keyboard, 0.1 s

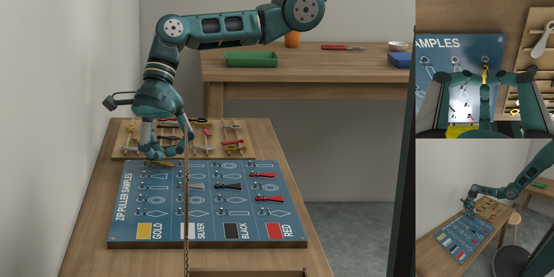R -82 472 1244, 8 100 0, 47 -4 88, 8, tips 0 -13 136, 9 5 135, -11 6 135. Base. Camera 1302, 1 33 95, 100 -2 0

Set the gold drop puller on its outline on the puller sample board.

> r2 x6 thumb 0 2 0 index -2 -1 1 middle 2 -1 1
